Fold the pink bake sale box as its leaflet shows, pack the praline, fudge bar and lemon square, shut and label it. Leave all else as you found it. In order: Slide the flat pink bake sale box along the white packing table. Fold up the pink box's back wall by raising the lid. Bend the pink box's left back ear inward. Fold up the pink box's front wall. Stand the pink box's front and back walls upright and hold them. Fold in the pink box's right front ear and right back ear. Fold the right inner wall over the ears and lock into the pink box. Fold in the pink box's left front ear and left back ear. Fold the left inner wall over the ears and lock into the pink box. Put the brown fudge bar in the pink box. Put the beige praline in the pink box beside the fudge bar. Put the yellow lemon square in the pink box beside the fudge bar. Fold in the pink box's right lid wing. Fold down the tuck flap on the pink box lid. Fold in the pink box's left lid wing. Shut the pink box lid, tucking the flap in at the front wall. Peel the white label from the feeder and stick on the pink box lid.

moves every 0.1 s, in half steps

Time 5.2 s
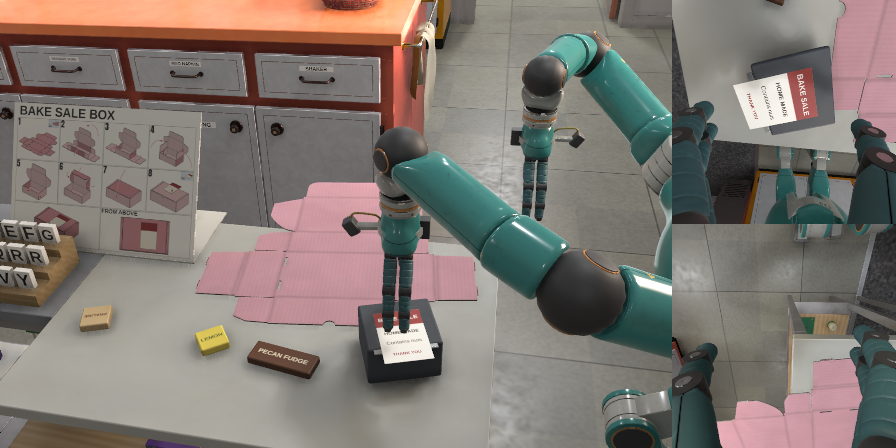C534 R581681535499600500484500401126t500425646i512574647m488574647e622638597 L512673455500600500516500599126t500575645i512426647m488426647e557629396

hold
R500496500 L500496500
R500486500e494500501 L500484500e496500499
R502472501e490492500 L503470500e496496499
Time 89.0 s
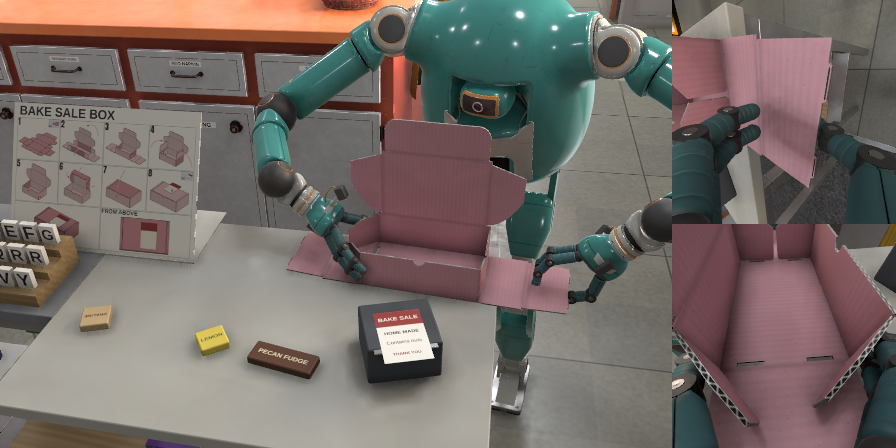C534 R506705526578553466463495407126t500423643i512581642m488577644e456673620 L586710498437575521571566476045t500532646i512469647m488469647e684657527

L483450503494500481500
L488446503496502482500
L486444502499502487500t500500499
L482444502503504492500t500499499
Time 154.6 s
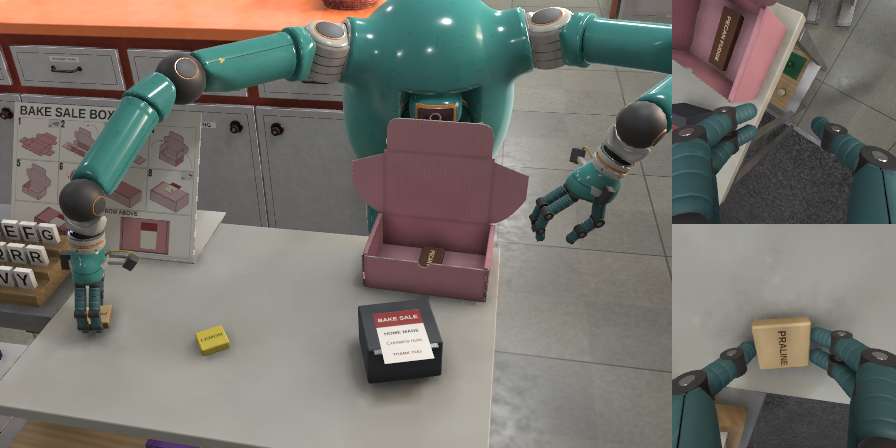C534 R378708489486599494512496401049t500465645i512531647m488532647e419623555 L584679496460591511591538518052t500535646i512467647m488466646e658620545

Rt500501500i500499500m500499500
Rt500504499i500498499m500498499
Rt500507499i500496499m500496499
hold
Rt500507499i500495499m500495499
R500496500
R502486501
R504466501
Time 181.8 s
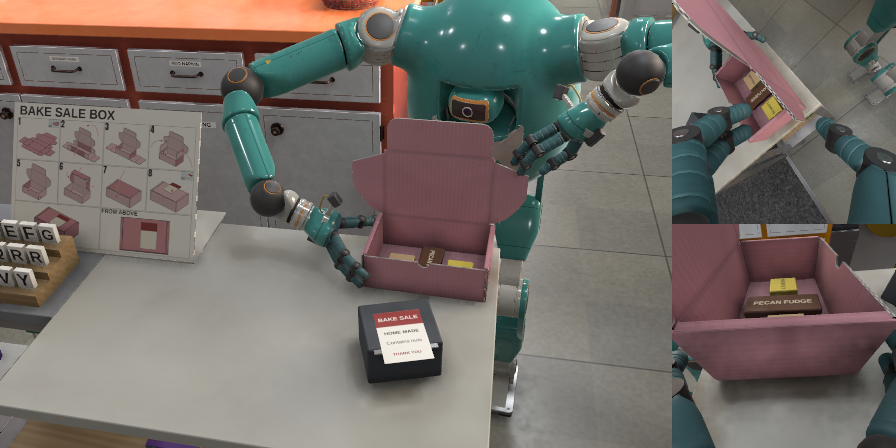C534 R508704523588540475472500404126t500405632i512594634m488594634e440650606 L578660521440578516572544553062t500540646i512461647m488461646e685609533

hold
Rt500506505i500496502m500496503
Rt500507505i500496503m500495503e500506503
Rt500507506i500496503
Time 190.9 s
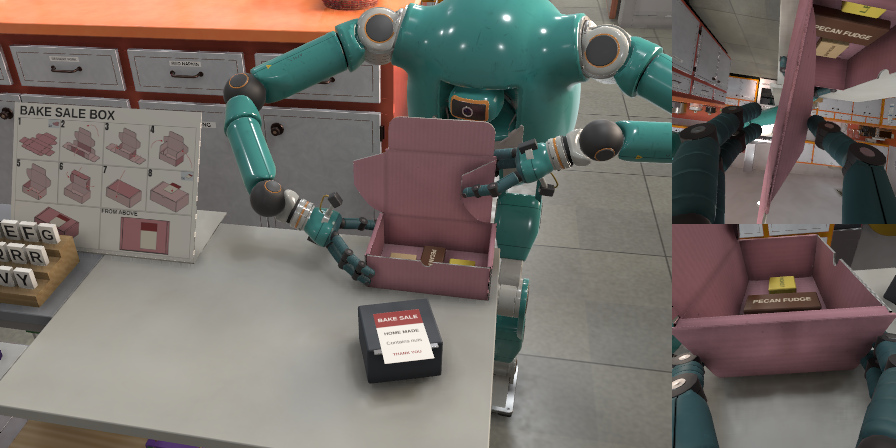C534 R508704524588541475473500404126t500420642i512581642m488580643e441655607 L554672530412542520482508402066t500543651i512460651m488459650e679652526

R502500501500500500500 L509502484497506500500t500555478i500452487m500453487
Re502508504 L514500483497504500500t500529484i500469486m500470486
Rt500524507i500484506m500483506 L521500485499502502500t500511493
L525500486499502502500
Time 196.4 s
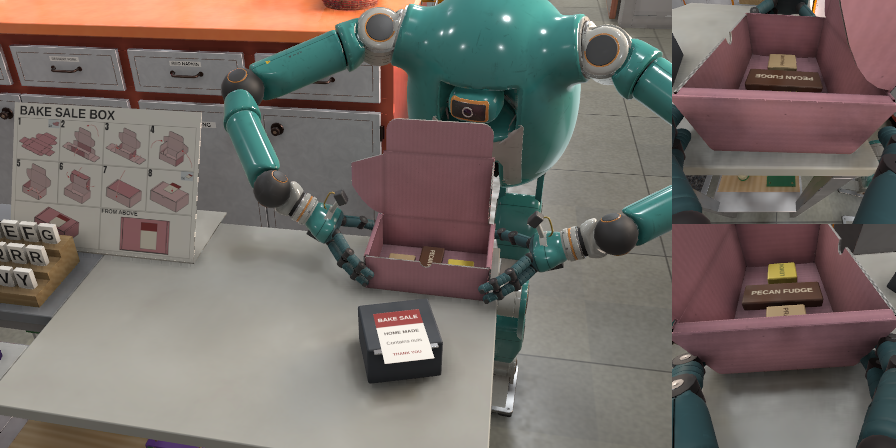C534 R508705523583551477474500404126t500422642i512582641m488580643e440651606 L558705510411541523525500597126t500594633i512407634m488407634e675658525

R500498500t500499500i500501500m500501500 Lt500494505m500505504
R492498501t500498499i500502499m500502499 L498500499498500499500t500494505i500505504m500505504
R479490505t500497498i500503498m500503498 Lt500493504i500505503m500506504
R467480508500500503500t500497497i500503497m500504497 Lt500492505i500505504m500506504
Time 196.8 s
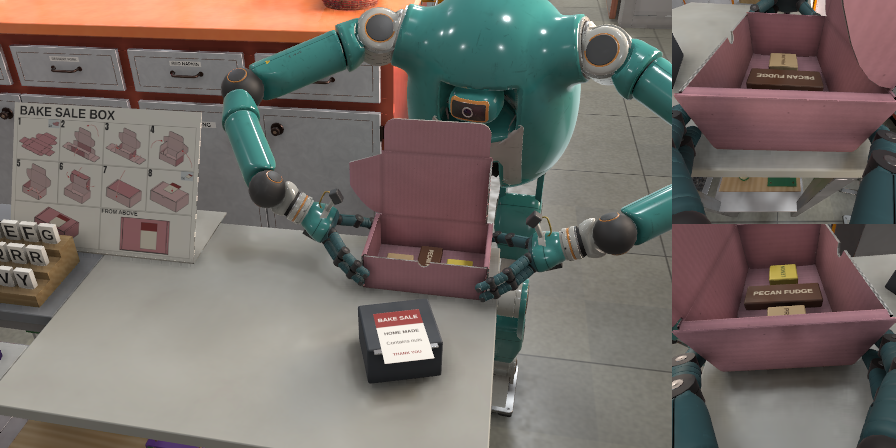C534 R505703524583551478475500403126t500418641i512586639m488584641e440652607 L558705509412541522525500597126t500585639i512413638m488415640e675658524

R457474511501500506500t500490493i500508494m500507494 Lt500496503i500505504m500506504
R460476511501498506500i500505496m500506495 Lt500501500i500504503m500505503
R475484507t500493496i500503498 Lt500502499i500506504m500506504
Rm500503498 Li500501500m500506503
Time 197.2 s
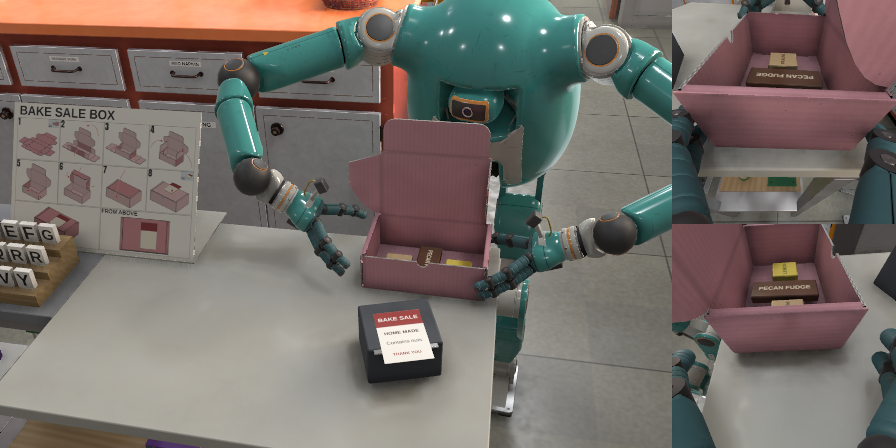C534 R498699526582553479476500403126t500409634i512591635m488590636e438647610 L558705509412541522525500597126t500585640i512417642m488420644e675658524

Lt500492504i500505502m500504502
Lt500481508i500511504m500510503
Lt500471510i500519507m500518506
Lt500470509i500522507m500522506
R497494500499498502500t500507506i500493506m500492506
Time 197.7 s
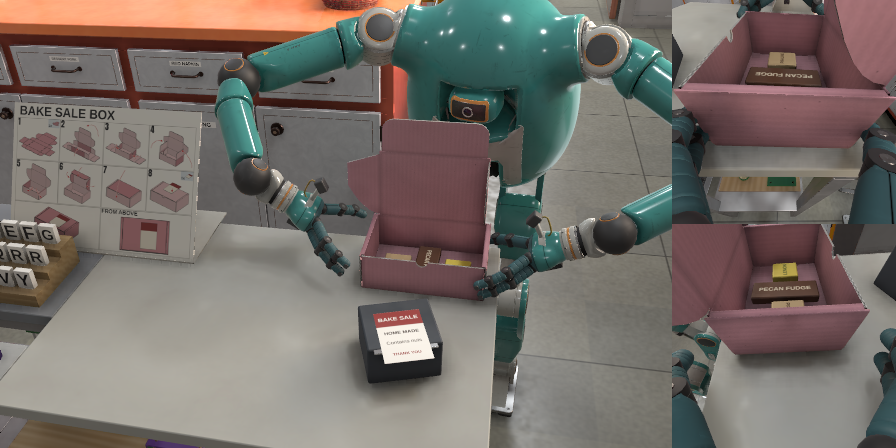C534 R498699526582553479476500403126t500408634i512591635m488591635e438647610 L558705509412541523525500597126t500580642i512420643m488421644e675658524

R493484503497490508500t500511508i500489508m500489508 Li500521507m500522507
R490466507494480515500t500512508i500488508m500488508e498468489
R485448511491468523500t500514507i500487507m500488507e498454482
R481432513490460527500t500511504i500488504m500488504e501450478
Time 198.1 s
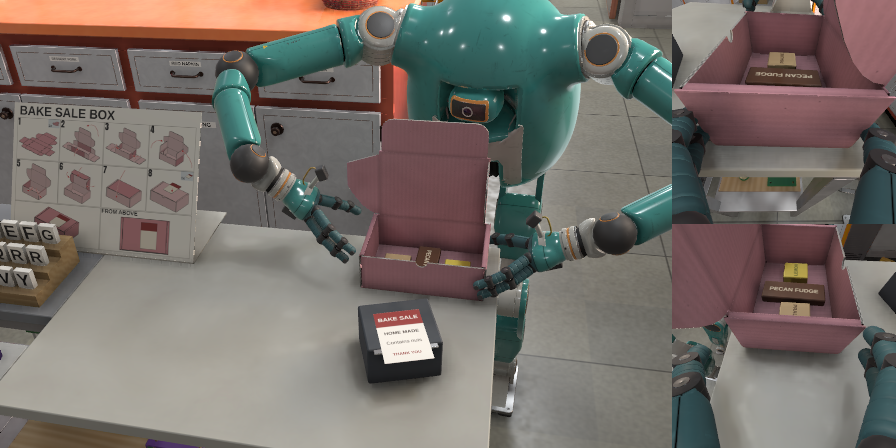C534 R496692528578561488490493401126t500421643i512579644m488579644e438641607 L558705509412541523525500597126t500580642i512421643m488422644e675658524

R479428515488458531500t500508502i500489503m500489503e503452475
R481424513485454531500t500504501i500490501m500490501e505452476
R484430516485454528500t500503500i500487500m500487500e505458479
R489436515479456522500t500504500i500487500m500488500
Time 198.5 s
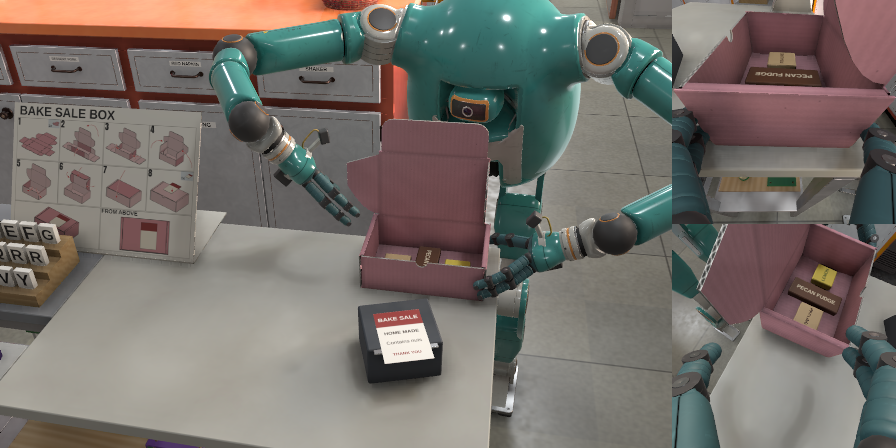C534 R491677531564577504525484404117t500430646i512564647m488564647e438631603 L558705509412541523525500597126t500580642i512421643m488422644e675658524

R498444513471456516500t500510500i500488500m500488500
R503450512467456511500t500510500i500487500m500488500
R506454512465456507500t500509500i500487500m500488500
R509456511467456505500t500508500i500488500m500488500 Lt500473508i500521507m500523507
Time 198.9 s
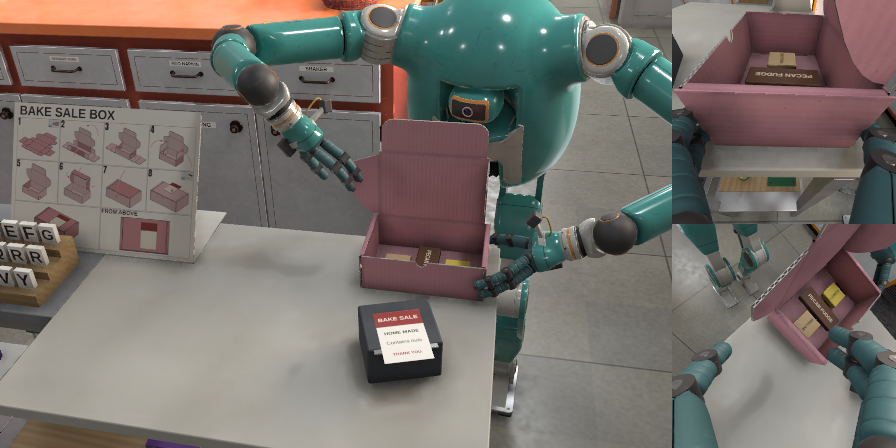C534 R491666534555584504555467423091t500441646i512548646m488549647e438626604 L558705509412541523525500597126t500580642i512421643m488422644e675658524

R509456511465456504500t500508500i500489500m500488500
R506456512464456506500t500509499i500495500m500495500
R506456512464456506500t500510499i500495500m500495500e497478518
R507456510465456504500t500511500
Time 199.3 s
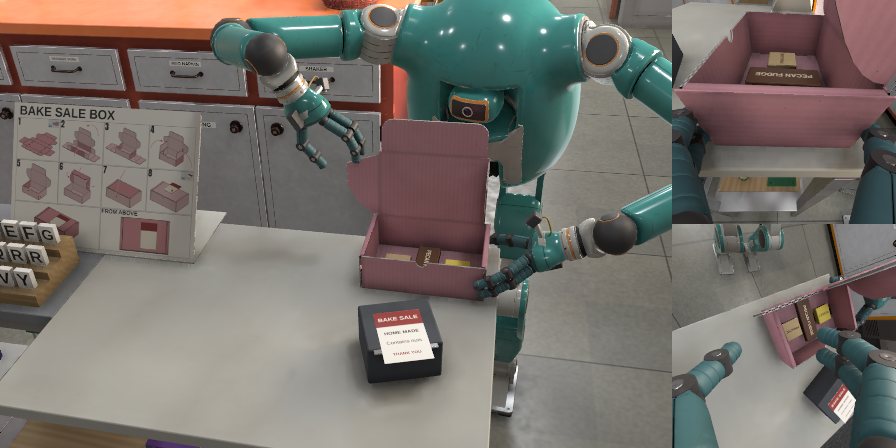C534 R493657536551586498577454457071t500451645i512539646m488539647e438623606 L558705509412541523525500597126t500581642i512421643m488422644e675658524

R507458510465456504500t500511500
R509460511465456504500t500502500i500496500m500496500
R509460511466456503500t500509499i500491499m500490499
R513466509466456495500t500502500i500499500m500498500
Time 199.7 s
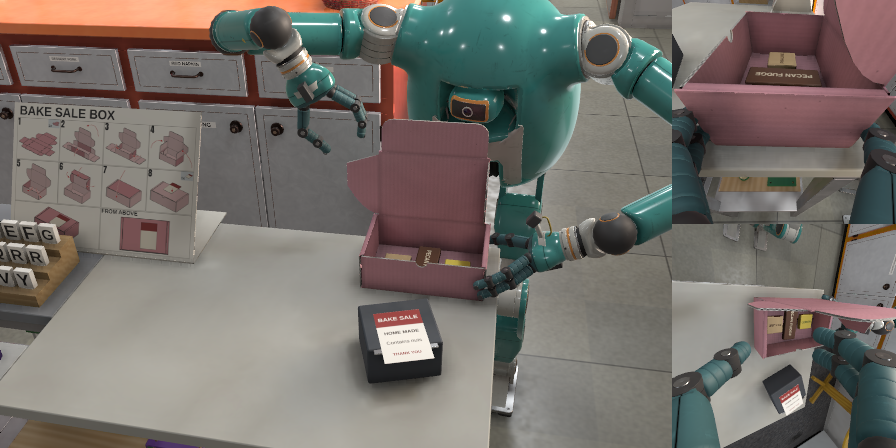C534 R494649538549587493586450492060t500459645i512535646m488536647e437621609 L558705509412541523525500597126t500581642i512421643m488422644e675658524

R523474506469456488500t500510499i500496499m500496499
R529484504474456481500t500500501i500505500m500505500
R532488501478454476500
R532490501479456475500i500504501
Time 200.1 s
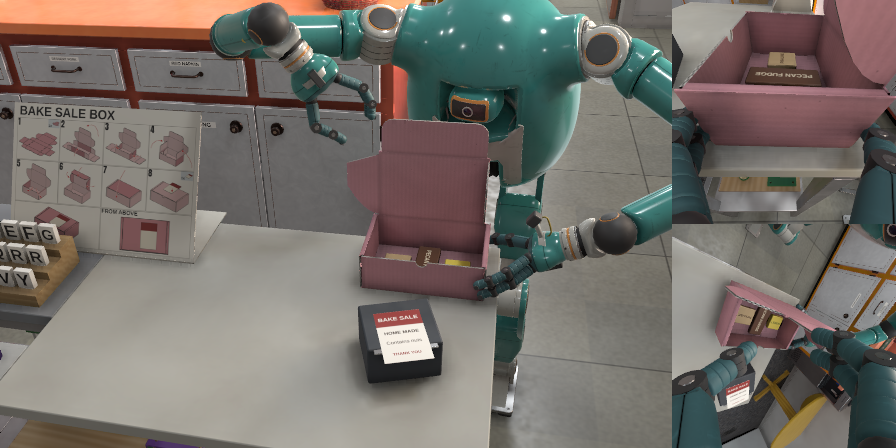C534 R500643540563578493574443535053t500464646i512535646m488534646e437624609 L558705509412541523525500597126t500581642i512421643m488422644e675658524

R532490501479458475500t500498500e504530478
R527492500482464477500e504522481 Lt500474508
R519496501489474485500e505518479
R512498501494484491500
